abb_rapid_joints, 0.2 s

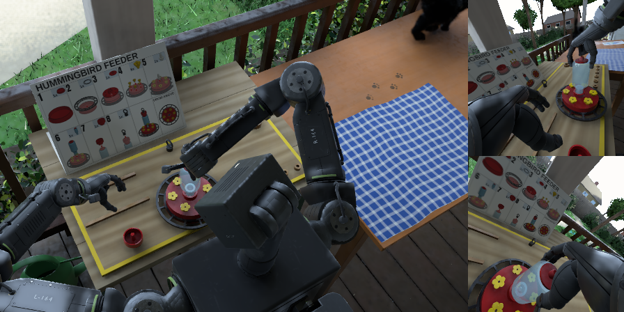R joints 116 23 -124 124 65 -78 129, 459 -78 186, 0 2 -100, 92 -40 0, 48, tips 1 8 103, 23 67 105, 7 71 105, -9 36 47, -18 35 43. L joints 97 58 -113 108 120 -33 -1, 470 128 173, -32 -39 -87, -77 64 0, 50, tips 13 -8 104, 20 -71 105, 5 -70 105, -8 -34 55, -18 -33 50. Torso joints 759. Base. Camera -196 277 1281, 47 -36 -81, -51 -85 8
T_ROB_R: MoveAbsJ [115.9,22.8,-123.6,123.8,64.9,-77.7,128.6], vmax, fine, tool0;
T_ROB_R: g_MoveTo 48.0;
T_ROB_R: Set_thumb [1.2,8.1,103.1];
T_ROB_R: Set_index [22.9,66.6,104.8];
T_ROB_R: Set_middle [7.0,70.7,104.6];
T_ROB_R: Set_ring [-8.8,35.8,47.0];
T_ROB_R: Set_little [-18.3,35.1,43.0];
T_ROB_L: MoveAbsJ [97.1,58.2,-113.5,108.3,120.4,-32.7,-1.2], vmax, fine, tool0;
T_ROB_L: g_MoveTo 49.9;
T_ROB_L: Set_thumb [12.9,-8.1,104.1];
T_ROB_L: Set_index [19.7,-70.7,105.5];
T_ROB_L: Set_middle [5.4,-70.5,104.9];
T_ROB_L: Set_ring [-8.1,-33.8,55.2];
T_ROB_L: Set_little [-17.9,-33.0,50.0];
Set_torso [758.6];
Set_base [0.0,0.0,0.0];

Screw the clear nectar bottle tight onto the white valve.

T_ROB_R: MoveAbsJ [115.5,22.5,-123.8,123.3,65.4,-78.1,129.3], vmax, fine, tool0;
T_ROB_R: g_MoveTo 33.5;
T_ROB_R: Set_thumb [15.2,32.0,101.1];
T_ROB_R: Set_index [19.9,55.6,103.8];
T_ROB_R: Set_middle [5.0,58.6,102.6];
T_ROB_R: Set_ring [-8.9,36.0,46.7];
T_ROB_R: Set_little [-18.0,35.1,43.0];
T_ROB_L: MoveAbsJ [97.1,58.1,-113.4,108.1,120.6,-32.8,-1.3], vmax, fine, tool0;
T_ROB_L: Set_thumb [13.0,-7.7,104.1];
T_ROB_L: Set_index [20.3,-70.9,104.7];
T_ROB_L: Set_middle [5.4,-70.7,104.9];
T_ROB_L: Set_little [-17.7,-33.0,50.1];
Set_base [0.0,0.1,0.0];
